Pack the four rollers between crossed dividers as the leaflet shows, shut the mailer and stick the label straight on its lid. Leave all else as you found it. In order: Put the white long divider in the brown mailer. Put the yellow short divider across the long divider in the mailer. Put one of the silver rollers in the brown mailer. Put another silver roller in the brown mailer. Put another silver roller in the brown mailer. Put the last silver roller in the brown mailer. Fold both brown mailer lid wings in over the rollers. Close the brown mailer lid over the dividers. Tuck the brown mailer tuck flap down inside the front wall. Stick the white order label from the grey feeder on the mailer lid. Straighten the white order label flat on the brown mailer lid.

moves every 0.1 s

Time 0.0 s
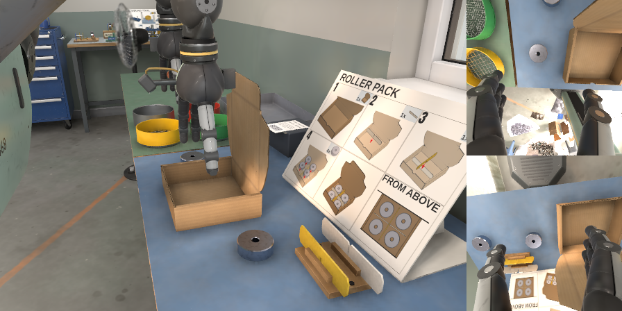C523 R485560401500600500474500596126t500425645i523574647m500574647r477574647e489471327 L463555485499600500526500403126t500576645i523426647m500426647r477426647e390468494

R499499499 L499499499
R499498499 L499497499
R499494498e500495501 L499493499e502494500
R499487498e501488501 L499487498e502487500
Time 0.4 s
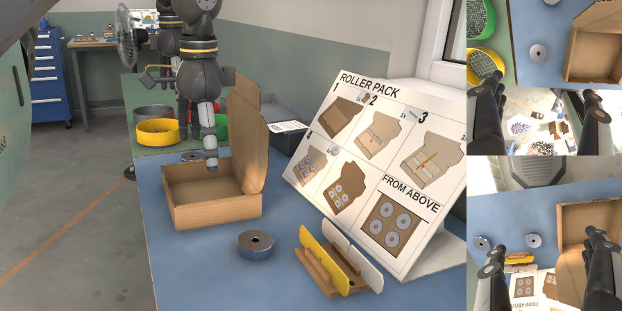C523 R485558401500600500474501596126t500425645i523574647m500574647r477574647e489470327 L463553485499600500526500403126t500576645i523426647m500426647r477426647e390467494

R499481499e501482501 L499482498e502482501
R499478499e500480501 L499478499e502479500
R499474499e499477500 L499473499e501477498
R500474499e499478500 L499473499e501477498
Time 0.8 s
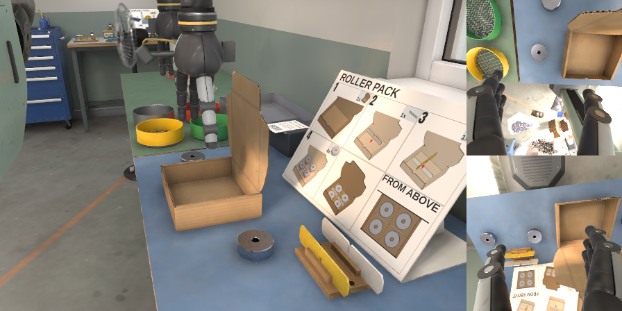C523 R485547401500600500474500596126t500425645i523574647m500574647r477574647e489460327 L463543485499600500526500403126t500576645i523426647m500426647r477426647e390458494

R500477498e500480501 L499477498e502479499
R499479498e500480501 L500479498e502479500
R499479499e500479501 L500479499e502479500
R499479499e500480501 L499478499e502479500
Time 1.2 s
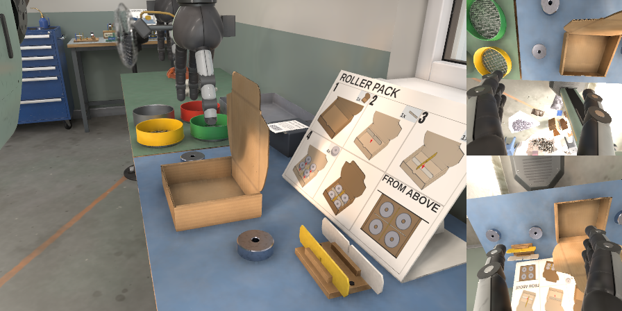C523 R485538401500600500474500596126t500425645i523574647m500574647r477574647e488451327 L463533485499600500526500403126t500576645i523426647m500426647r477426647e390449494

R499480499e501481501 L499479499e502480500
R499480499e501481501 L499480498e502480500
R499479499e500480501 L499479498e502480500
R499479498e500480501 L499479499e502480500
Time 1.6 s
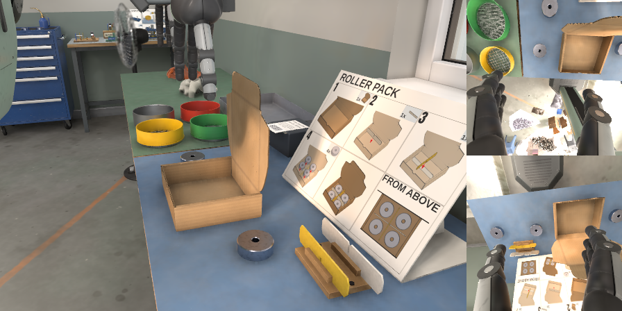C523 R485529401500600500474500596126t500425645i523574647m500574647r477574647e488442327 L463524485499600500526500403126t500576645i523426647m500426647r477426647e390440494

R499479498e500480501 L499479499e502480500
R499480499e501481501 L499480499e502480500
R499480499e501481501 L499479498e502479500
R499480498e500480501 L499478498e502479500
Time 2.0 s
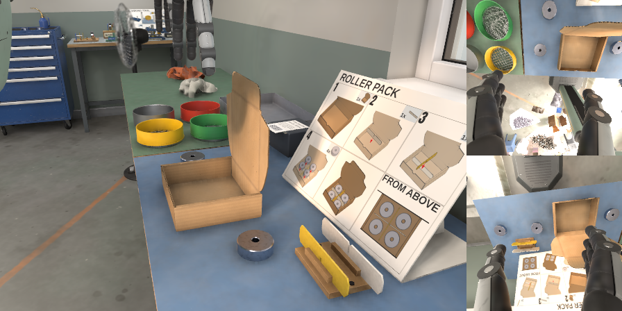C523 R485520401500600500474500596126t500425645i523574647m500574647r477574647e488433327 L463515485499600500526500403126t500576645i523426647m500426647r477426647e390431494

R500480498e500480501 L499479498e502480500
R500483499e502483502 L499484499e503482501
R499489499e503487502 L499489499e503486502
R499495499
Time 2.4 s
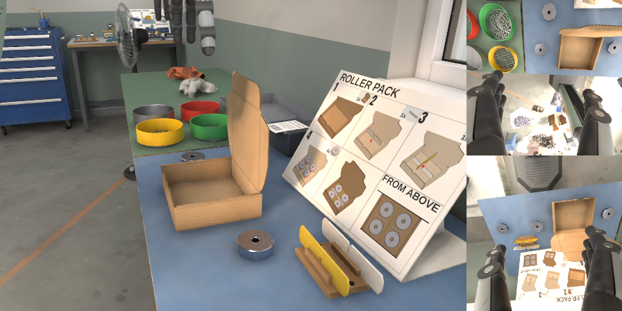C523 R485514401500600500474500596126t500425645i523574647m500574647r477574647e489426327 L463510485499600500526500403126t500576645i523426647m500426647r477426647e390423494

hold
hold
L499497498
hold
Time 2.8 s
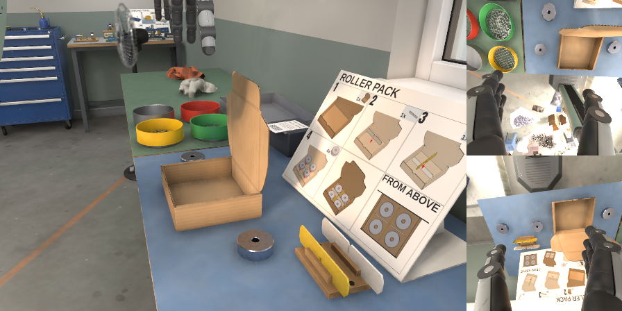C523 R485514401500600500474500596126t500425645i523574647m500574647r477574647e489425328 L463510485499600500526500403126t500576645i523426647m500426647r477426647e390423494

hold
R499499498 B502506501
B505517502
B509530504
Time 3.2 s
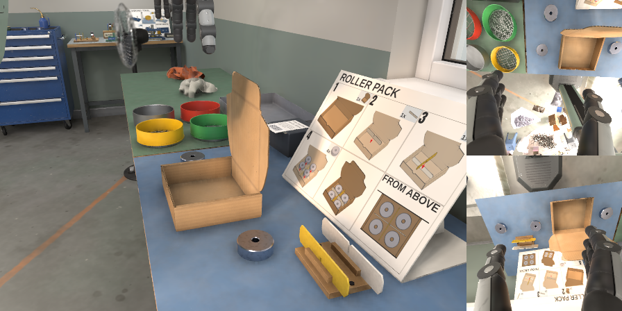C523 R485514405500600500473500596126t500425645i523574647m500574647r477574647e489425331 L462509488499600500526501403126t500576645i523426647m500426647r477426647e390423498

B512541506
B514548507
B515552507
B515552507
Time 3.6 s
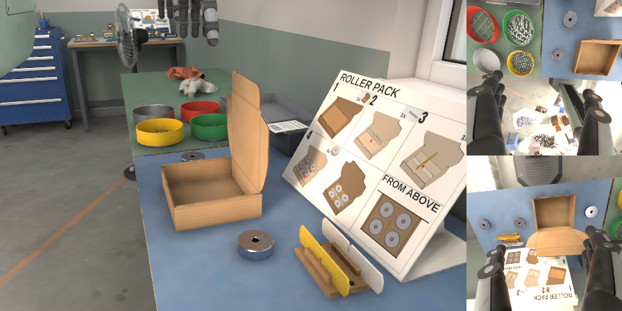C523 R485514432500600499471501596126t500425645i523574647m500574647r477574647e490425354 L460510515499600499528500404126t500576645i523426647m500426647r477426647e388423518

B514549507
B512541506
B509531505
B506520503
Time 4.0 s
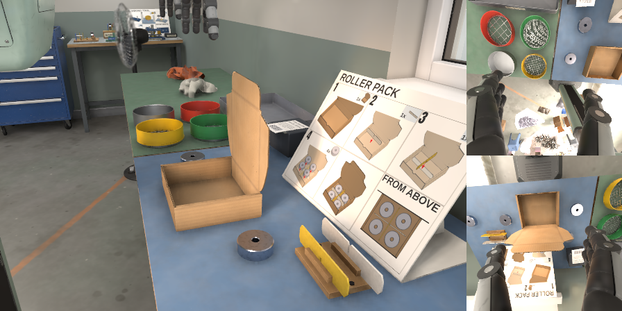C523 R484514451500600499470501595126t500425645i523574647m500574647r477574647e491425374 L458510533499600499530500405126t500576645i523426647m500426647r477426647e385423537

hold
hold
hold
hold
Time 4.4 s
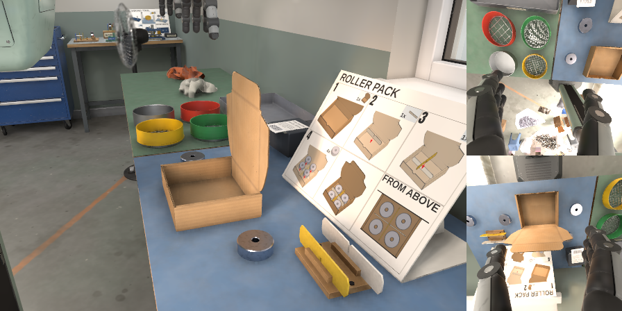C523 R484514449500600500470500595126t500425645i523574647m500574647r477574647e491425376 L458509532499600500530500405126t500576645i523426647m500426647r477426647e385422539

hold
hold
hold
hold
